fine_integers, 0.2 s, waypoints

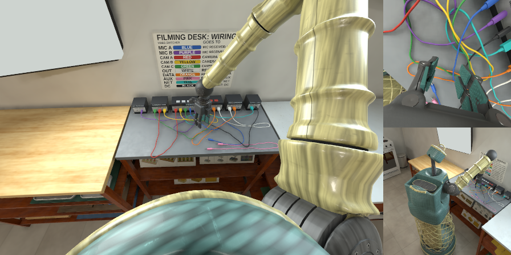R 647 -329 71, 0 0 -100, 30 -95 0, 50. Base. Head -24 49. Camera 122 -32 703, 60 -27 -75, -40 -91 0
64672,-32856,7066,-31038,-4800,-22,5013,0,0,0,-4153,8515

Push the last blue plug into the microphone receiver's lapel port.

59100,-33589,7086,-30011,-9263,-19,5013,-2,0,1,-4146,8515
